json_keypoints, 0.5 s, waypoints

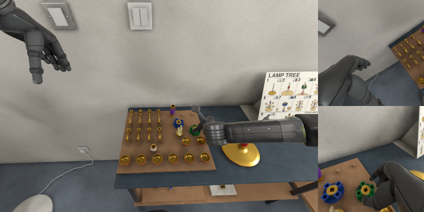R 493 -237 58, 38 28 -88, 59 -81 0, 26, tips 15 18 125, 15 76 126, 6 43 74, -10 40 66, -21 39 60. L 445 242 408, -26 0 -97, -97 0 26, 96, tips 15 12 123, 21 -106 124, 4 -106 125, -13 -107 122, -28 -104 102. Base. Head -5 39. Camera 117 -7 582, 72 -6 -69, -8 -100 1
{"right": {"points": [446.8, -270.4, 163.4, 478.9, -218.5, 57.5, 506.2, -255.7, 57.6], "thumb": [15.3, 18.3, 124.7], "index": [15.4, 75.5, 125.5], "middle": [6.2, 43.4, 74.2], "ring": [-9.7, 40.3, 66.1], "little": [-21.1, 39.2, 59.8]}, "left": {"points": [476.2, 241.9, 523.5, 389.1, 242.3, 422.6, 501.1, 242.5, 392.5], "thumb": [15.0, 12.0, 123.1], "index": [21.1, -105.6, 124.2], "middle": [4.0, -106.2, 125.3], "ring": [-12.6, -106.9, 121.5], "little": [-28.1, -104.4, 102.2]}, "base": [0.0, 0.0, 0.000], "head": [-0.082, 0.687]}

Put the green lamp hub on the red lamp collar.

{"right": {"points": [452.0, -266.2, 135.7, 487.6, -218.9, 29.9, 508.2, -247.0, 30.0], "thumb": [15.4, 26.6, 124.7], "index": [15.5, 68.0, 125.5], "middle": [6.2, 43.2, 74.7], "ring": [-9.8, 40.3, 66.7], "little": [-20.4, 39.2, 59.8]}, "left": {"points": [475.9, 242.0, 523.6, 388.8, 242.4, 422.7, 500.8, 242.6, 392.7]}, "base": [-0.1, 0.0, 0.000]}
